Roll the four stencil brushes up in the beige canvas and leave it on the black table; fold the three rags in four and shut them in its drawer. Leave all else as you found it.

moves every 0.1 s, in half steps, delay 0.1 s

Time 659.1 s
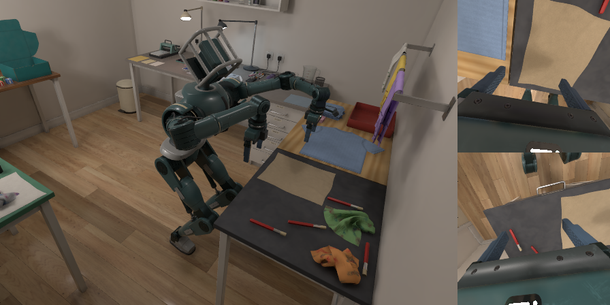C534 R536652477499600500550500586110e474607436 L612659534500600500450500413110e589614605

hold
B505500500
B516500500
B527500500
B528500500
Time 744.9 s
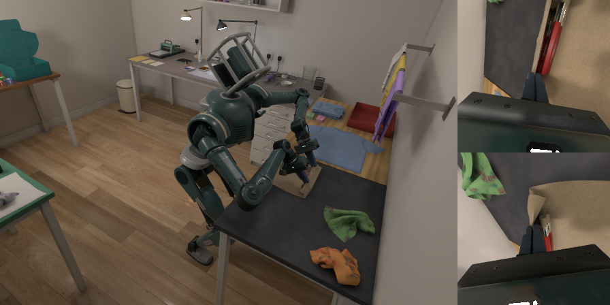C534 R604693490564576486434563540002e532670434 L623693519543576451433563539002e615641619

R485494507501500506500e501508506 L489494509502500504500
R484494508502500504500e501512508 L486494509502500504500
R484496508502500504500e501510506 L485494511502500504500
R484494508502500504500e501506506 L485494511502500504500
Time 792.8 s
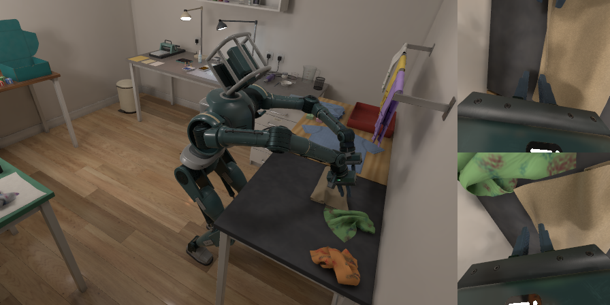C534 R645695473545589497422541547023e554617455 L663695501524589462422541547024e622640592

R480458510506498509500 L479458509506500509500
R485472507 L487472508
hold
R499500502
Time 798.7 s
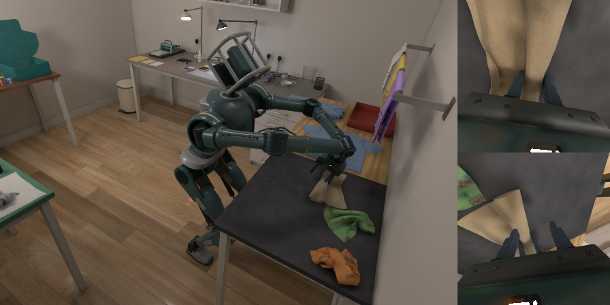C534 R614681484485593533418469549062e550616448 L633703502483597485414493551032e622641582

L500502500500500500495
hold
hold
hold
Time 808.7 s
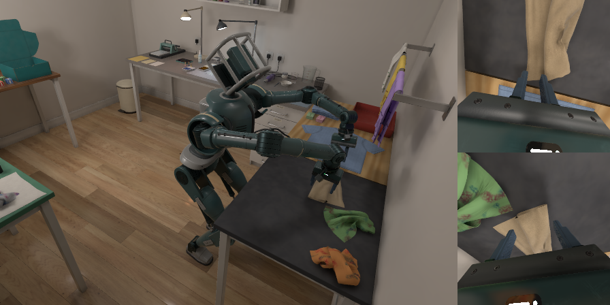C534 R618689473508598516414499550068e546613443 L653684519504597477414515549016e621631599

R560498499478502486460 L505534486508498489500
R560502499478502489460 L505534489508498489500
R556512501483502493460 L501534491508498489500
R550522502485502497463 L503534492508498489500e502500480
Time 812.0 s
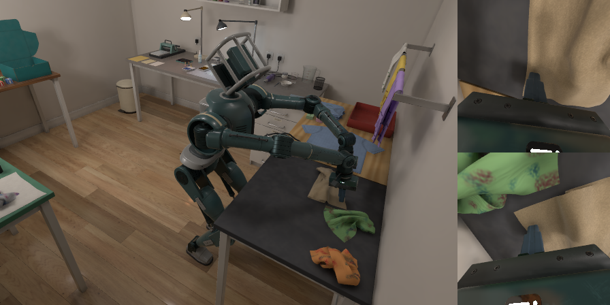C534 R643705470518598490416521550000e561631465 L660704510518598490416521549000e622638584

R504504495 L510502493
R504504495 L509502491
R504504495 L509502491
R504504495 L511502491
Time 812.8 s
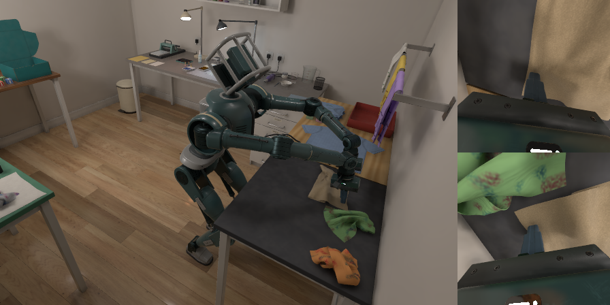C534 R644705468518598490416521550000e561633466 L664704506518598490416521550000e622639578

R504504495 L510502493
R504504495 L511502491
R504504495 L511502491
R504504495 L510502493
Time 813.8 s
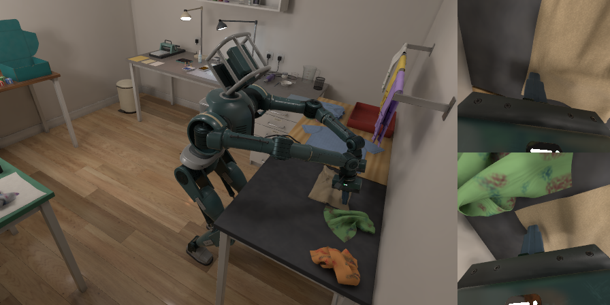C534 R645705467518598489416521550000e562634467 L667704504519598490416521549000e621640574

R507504497497498498500 L508502496497500498500
R508504496496500495500 L510502497496500495500
R507502493496500495500 L508502496496500495500
R507502493496500495500 L508502496496500495500
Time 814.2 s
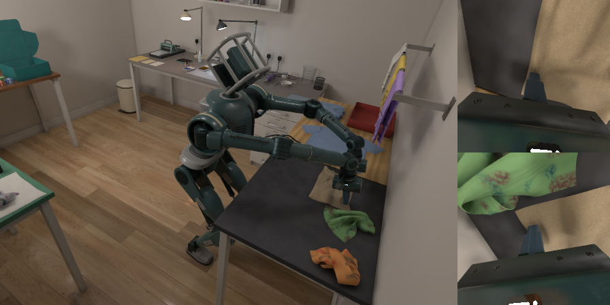C534 R646705466521597487416525549000e562634467 L669704503521597487416525549000e621640575

R508502496497500493500 L509502494496500495500
R508502496496500492500 L508502496496500495500
R506502495495500494500 L506502495497500493500
R508502496496500495500 L508502496496500492500
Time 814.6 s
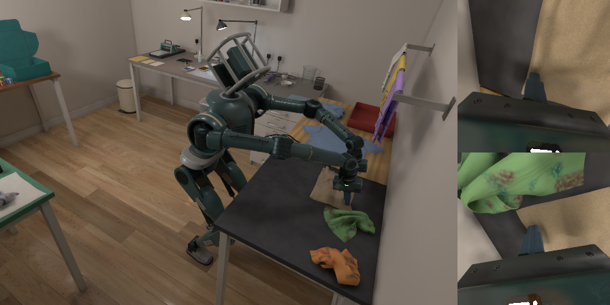C534 R648705465526595484418531548000e561633465 L671704502526595485418531548000e621640576

R509502494496500495500 L509500494496500495500
R509502494497500493500 L508500496496498495500
R507502497497500493500 L506502495496500495500
R504502498 L507502497498500496500
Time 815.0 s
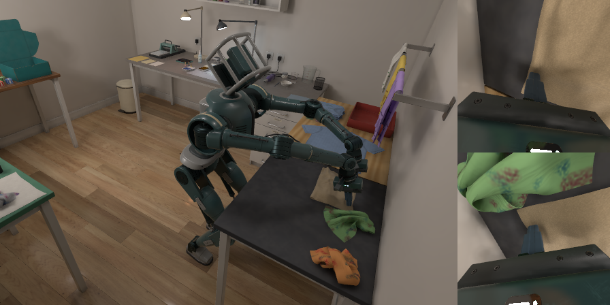C534 R649704464530594482419535547000e561632465 L672703501530594482419535547000e622640576

L503502500
R501502498
hold
R500500500 L500500500
R497488500 L499488502
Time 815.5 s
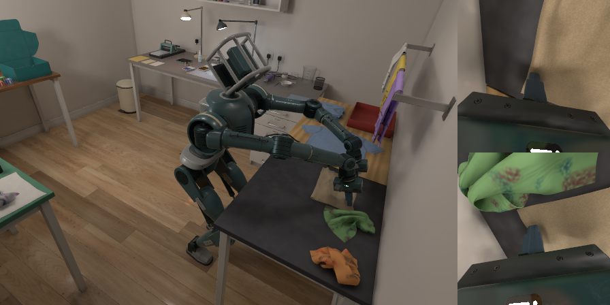C534 R649704464531593482419536547000e561632465 L672703501531593482419536547000e622640577

R493472500502500504540e494488488 L494474505500502503540
R482458502507500507540e491480479 L485460514503502510540
R471454506512500511540 L478456521506502516539
R460456508513498512535 L470462528504502518500
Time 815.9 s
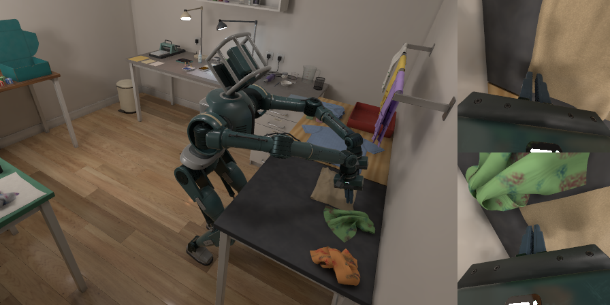C534 R647698465527595485418531548012e559627461 L670697503526595483418531548016e622637579

R451466509513498512500 L465470534503502520500
R446476510515498513500 L460478538505502521500
R443484511517498514500 L458486538505502521500
R440494511517498514500 L456494537505500521500e499492532
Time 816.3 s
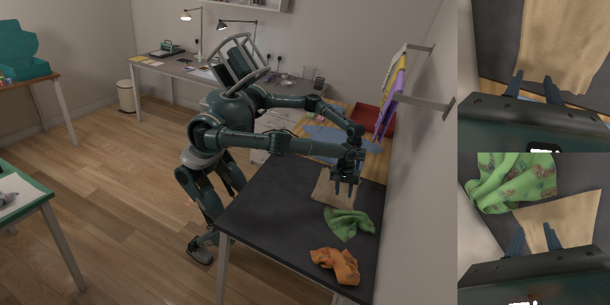C534 R636691467518598496415517550042e553620452 L662691510511598486415517550042e622635586

R441502514516500512500 L456502537503500520500
R446510513515500511500 L458506534503500517500
R453514511513500509500 L462508529501500516500
R464516509510500507500 L470510521501502513500
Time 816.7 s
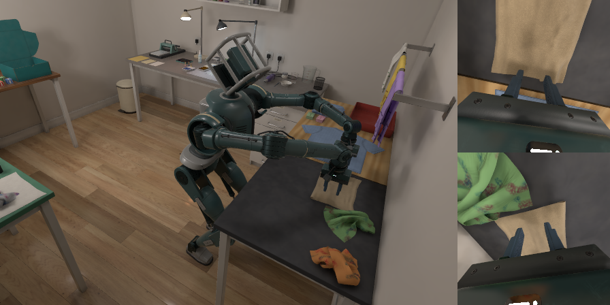C534 R624692469510599507414505551042e548619443 L653691518498599488414504550042e622635594

R475512507506500505500 L479510515
L490506507500500503500
R496502502
hold
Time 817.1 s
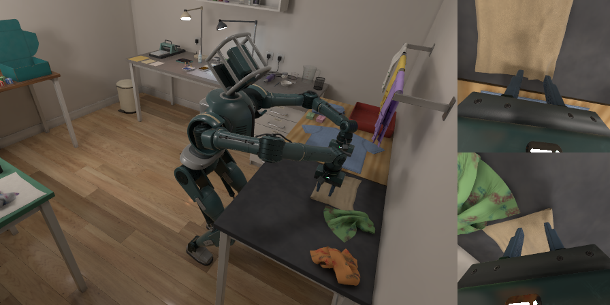C534 R619694471507599512414500551042e546619441 L649693521493599488414500551042e622636596

hold
R503506500498500503505 L500506503504500501505
R504512501496498505500 L501512508508500499500
R504520501494498508500 L501518508511500498500
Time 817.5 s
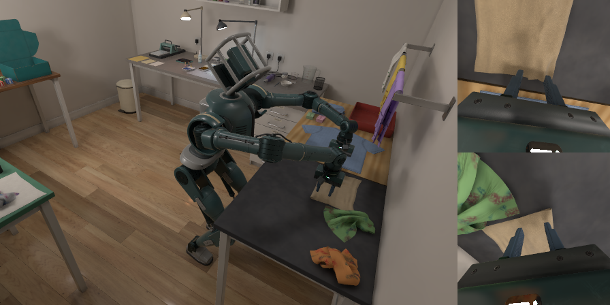C534 R619695471505599510414499550047e547620443 L649694522493599491414499551047e622636595

R503522500491500509500 L500522507511500498500
R502524501491500509500 L501524506510500497500
R502522501493500507500 L501524506510500497500
R502522501496500505500 L500522503508500499500
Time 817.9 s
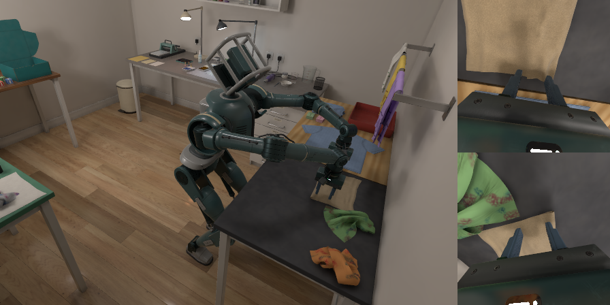C534 R620700471499600504414497550047e551623447 L649699523495600499414496550047e622637592

R500520500498500503500 L500520500506500499500
R500516497496500502500 L500516500504500498500
R500510500 L500510500
L500506500
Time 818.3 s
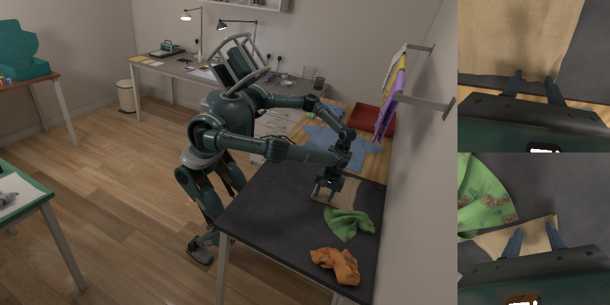C534 R620703471497600502414496550047e553625449 L649703523496600502414495550047e622639590

R500502500 L500502500
hold
R500500500
hold
hold
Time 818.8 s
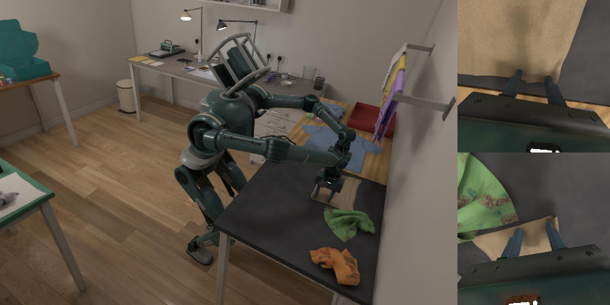C534 R620704471497600502414496550047e553625449 L649703523496600502414496550047e622639590

R500502500 L500502500
R500504500 L500504500
R500506500 L500506500
R500506500 L500504500
R500506500 L500504500
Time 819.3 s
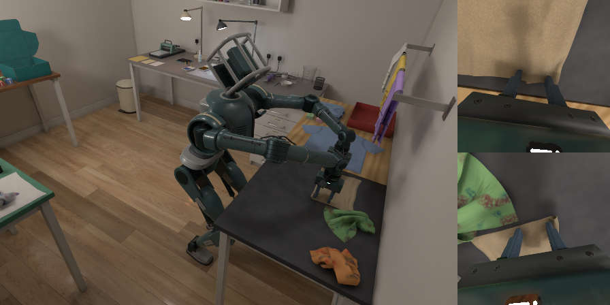C534 R620705471497600502414496550047e553626449 L649704523496600502414496550047e622639590

R500506500 L500504500
R500506500 L500506500
R500506500500500503495 L500506500500500500495
R499506502 L499506502
R496508502500500500490 L498506503502500501495
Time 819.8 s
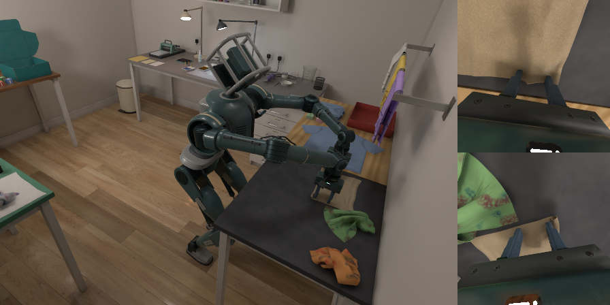C534 R620705471496600502414496550042e553626449 L649704523497600502414496550042e622639591

R495506504 L495506504
R493506503502500501495 L495506504500500503495
R493506503 L495506504
R493506503500500503495 L494506505502500501495
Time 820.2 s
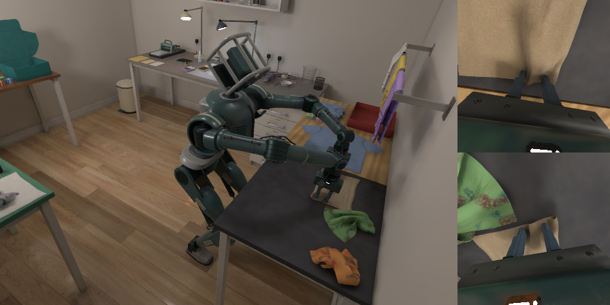C534 R619705471497600502414496550032e553625448 L648704523496600501414496550032e622639591

R495506504 L494506505
R494506505502500501494 L494504505502500501495
R492504504 L494504505
R493506503500500500495 L495506504500500503494
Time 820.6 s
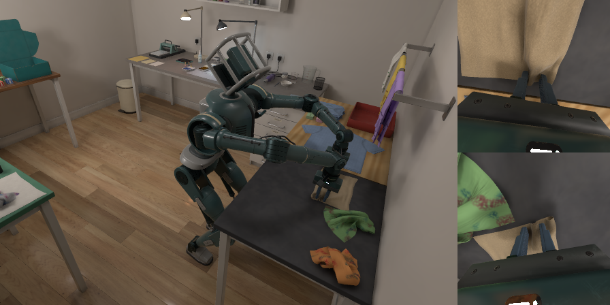C534 R618705472497600502414496550022e552625448 L647704524497600502414496550023e622639592

R493506503 L495506504
R493504503500500503495 L494506505502500501495
R493504503 L494504505
R493506503502500501496 L495504504500500500497
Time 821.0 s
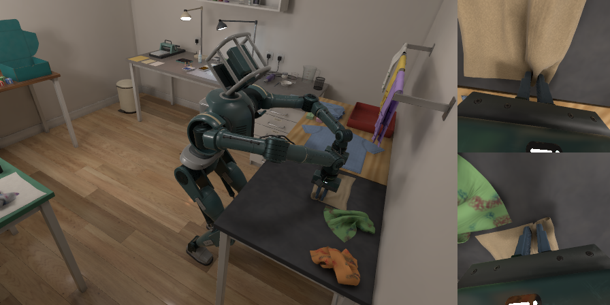C534 R617705473497600502414496550012e552624448 L646704525496600502414496550012e622639593

R493506503500500500500 L495506504
R494506501499500502495 L494506505500500500495
R493506503499500502495 L494506505
R493506503 L494506505
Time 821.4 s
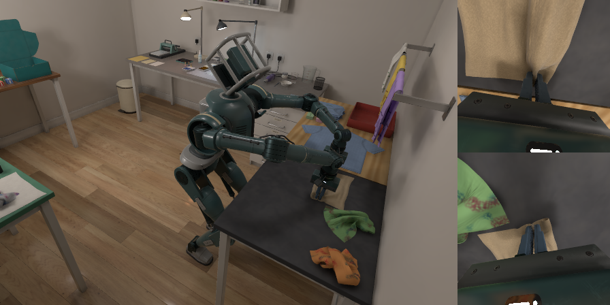C534 R616705473497600502414496551004e552623447 L645704525497600502414496551006e622639594

hold
L498504503
R497506498502500501490
L500506503
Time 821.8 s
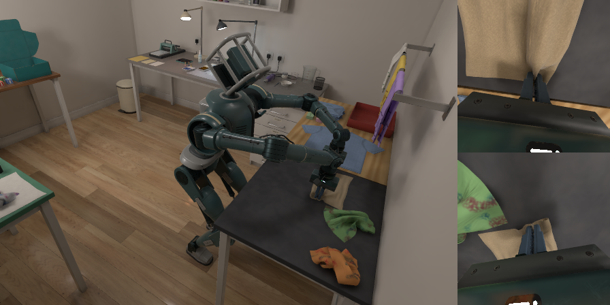C534 R615705474497600502414496551003e551623447 L644704526497600502414496551006e622639595

L500506503502500501500
R498506499499498502500
hold
hold
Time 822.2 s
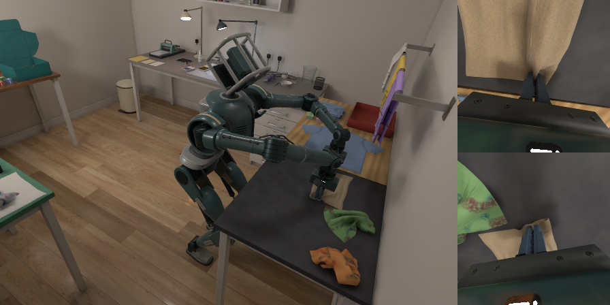C534 R615705474497600503414496550003e551623447 L644704526496600502414496551006e622639595

R497500500500500500500 L500500503500500500500
R496494499 L500494503
R497488498500500497500 L500486503497500500500
R497482498501500496500 L500480500496500499500
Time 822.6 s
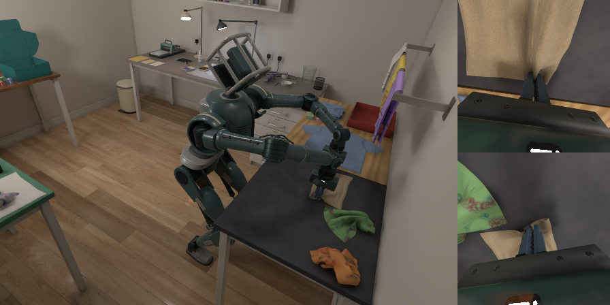C534 R615704474497600503414496550003e550622446 L644703526496600501414496551005e622639596

R498478499 L500478500496500499500
R498478499502500497500 L502480501496500499500
R497480500501500496500 L502482501496500499500
R497482500501500496500 L500484500
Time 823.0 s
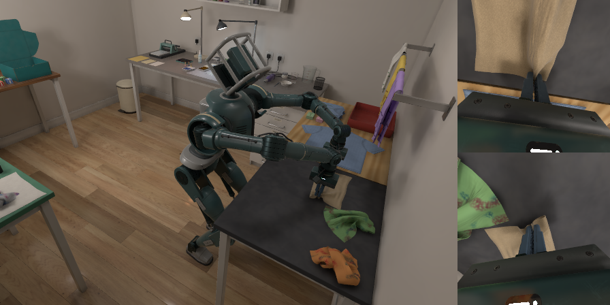C534 R614699474500600504414498550003e548619444 L644699526497600498414498551005e621638598

R498486499 L502486501497498500500
R500492500 L503490500
R500496500
L500498500
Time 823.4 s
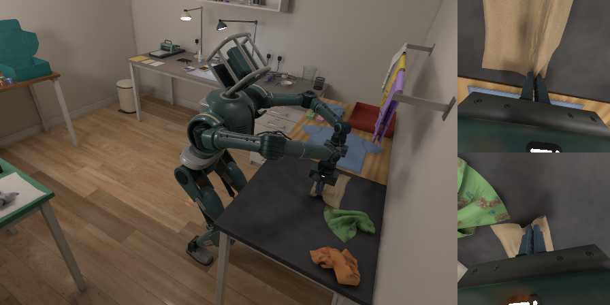C534 R614697474502600504414499550003e547618444 L645696526497600496413499550005e621637599

hold
hold
R497492500502500501500 L499492502
R496482502503500502500 L499482502502502501500
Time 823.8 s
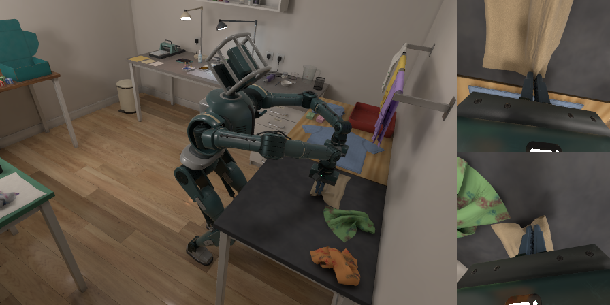C534 R614696474501600504414499550003e547617443 L645695526497600496413499550005e621637599

R495472504503500502500 L496474502504502505500
R493468503504500505500 L496470502503500507500
R492466504505500506500 L495466504504500505500
R491466506505500506500 L494466505505500506500
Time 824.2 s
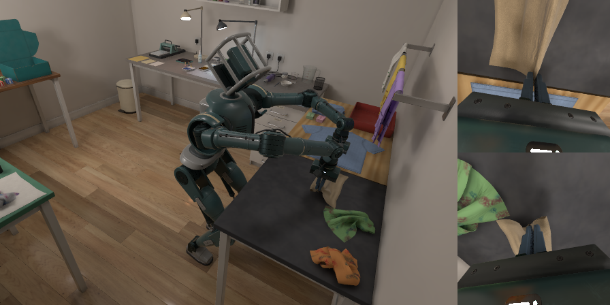C534 R612689475497600508414494550003e546615443 L644688527492600499414494551005e621634598

R489466505504500508500 L491466506504500508500e500480493
R488466506506500509500 L488468506506500509500
R487468508506500509500 L487468508506500509500
R484470508505500511500 L486470509506500509500
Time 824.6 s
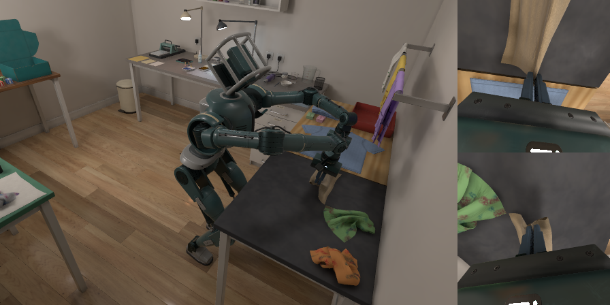C534 R610681476491599512415486550003e545613443 L641681528485599503415486550005e621631596

R483470510505500511500 L485470511506500509500
R482470512506500509500 L483470510507500510500
R480472510507500510500 L483474510507500510500
R481478509506500509500 L483478510506500509500
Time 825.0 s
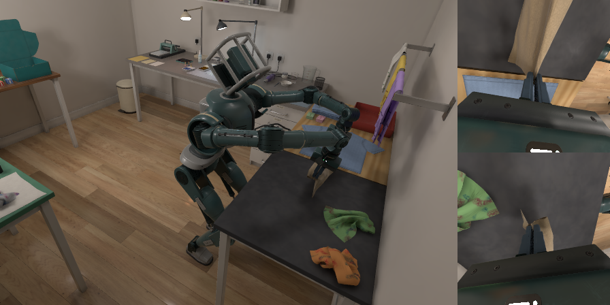C534 R606675478484597516416478549003e545611444 L637675530478597507416477549005e621629596

R487484508504500508500 L486484509503500507500
R490488507 L490488507502500504500
hold
hold
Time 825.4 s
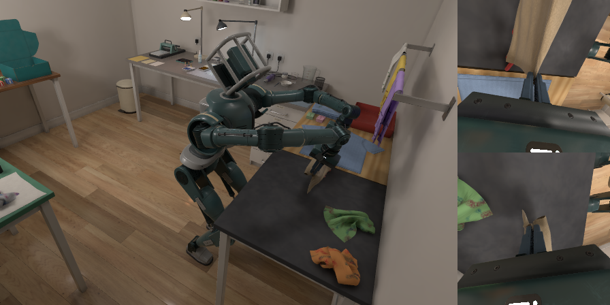C534 R604673480481597517417475549003e544610444 L635672532476597508417475549005e621628596

R498500499502500501500 L500500500
hold
hold
hold
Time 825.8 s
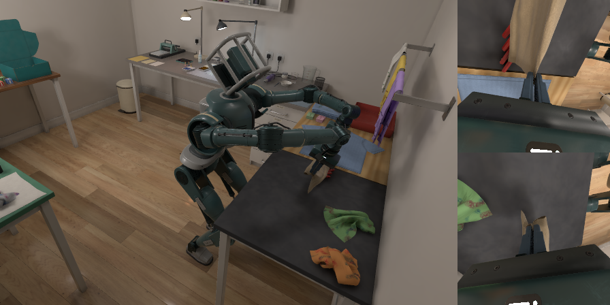C534 R604673479481596518417474549003e544610443 L635672532476597508417475549005e621628596

hold
hold
hold
hold
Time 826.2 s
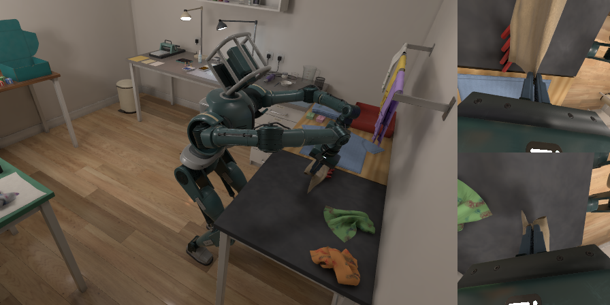C534 R604673479481596518417474549003e544610443 L635672532476597508417475549005e621628596

hold
R500498500498500499500 L499498502
R494486501496500495500 L494486501498500496500
R487470501494500491500 L487470501494500491500
R481454499491498486500 L480454500492500484500
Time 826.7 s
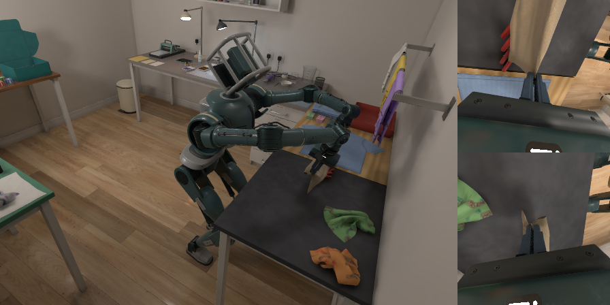C534 R603671480483597516416477549003e542607442 L635670532478597507416477549005e621627598

R474448496487500481500 L475448497488500482500e490470527
R467452491486500478500 L468452489486500478500
R463460483486500478500 L463460483485500477500
R459476468490500483500 L459476471490500483500
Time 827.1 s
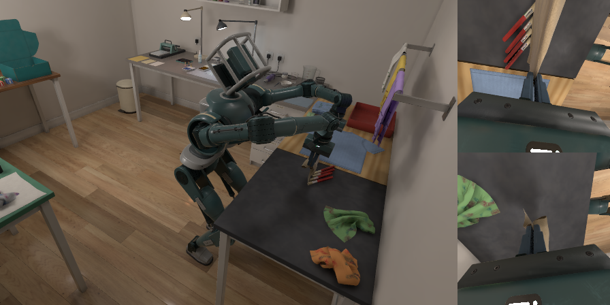C534 R597661478498600507414495550003e530597438 L628660530493600498414495551005e619621603

R456490458494500491500 L456490458496500492500
R455498450 L456498451498500496500
R456498448498500499500 L456498451
R459496448 L456496451498500499500
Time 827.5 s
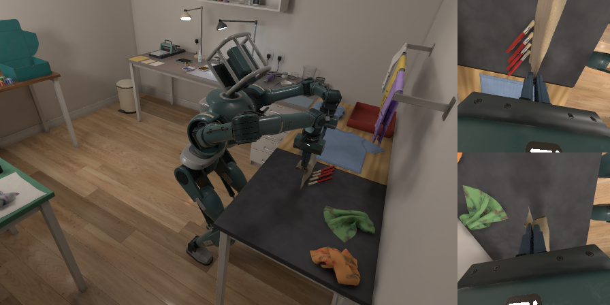C534 R586658467505600503414503551003e517596430 L618657520500600494414503551005e619619596

R460498446497500498500 L457498450498500499500e499482453
R460498446 L460498449497500498500
R459498448497500498500 L460498449498500496500
R460500446497500498500e442510478 L461500448498500496500
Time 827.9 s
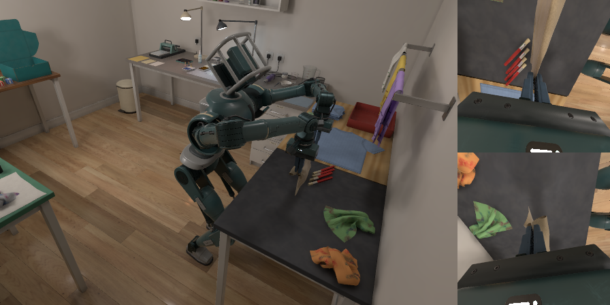C534 R577657456507600501414506551003e505599423 L609657508502600493414505551005e619615585

R463500446e442512481 L461500448
R465504445498500499500e448520480 L466504448
R471512447e457522481 L473512449
R488530455500500503500e481522486 L487530456500500503500
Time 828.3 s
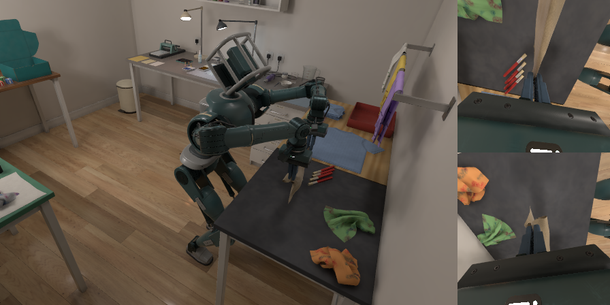C534 R570658446509600500414507550003e494603419 L602657498503600492414506551005e617614573

R503548465503500507500e504522491 L503550465504500505500
R511558474503500507500e516522492 L511560474503500507500
R511560478504500505500e517522493 L511562481503500507500
R507562487502500504500 L505562489502500504500
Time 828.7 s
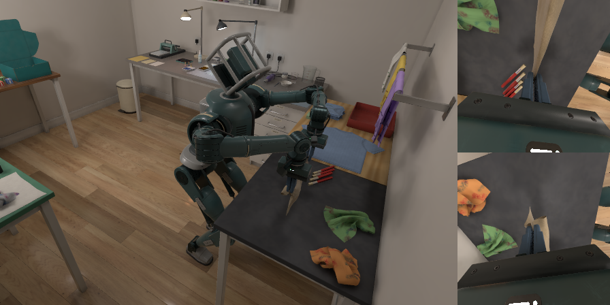C534 R571670438504600503414502551003e496607417 L602670490498600494414501551005e618621567

R499564494500500503500 L498564496503500502500
R486560505 L488562506502500501500
R475556514 L477556515e506518509
R467554518500500500500 L468552521
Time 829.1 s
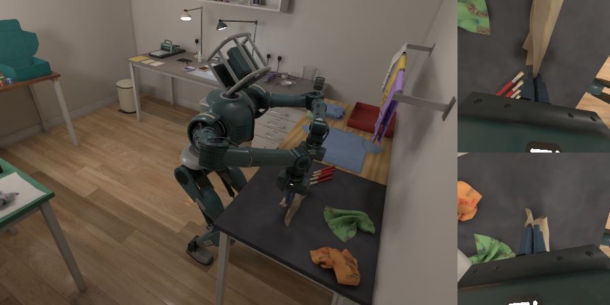C534 R568684439503600503414501550003e497612415 L600683491497600496414500551005e619627566

R464552519 L465550522
R462550522 L464550523
R462546522e477530488 L462546525
R462542522e477534488 L461540524
